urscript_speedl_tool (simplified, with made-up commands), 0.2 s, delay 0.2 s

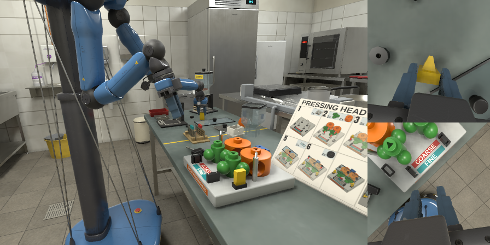R -26 175 722, 32 94 -12, -27 -3 -96, 26. L 125 378 1548, 12 94 32, 93 0 -36, 37. Base. Camera 1208, -1 28 96, 100 3 0

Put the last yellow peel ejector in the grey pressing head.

right: speedl(in_tool([0.000, 0.000, 0.000, 0.00, 0.00, 0.00]), a=5)
right: rq_move(184)
left: speedl(in_tool([0.006, 0.001, -0.023, 0.00, 0.00, 0.00]), a=5)
left: rq_move(198)
set_base([0.000, 0.000, 0.00])
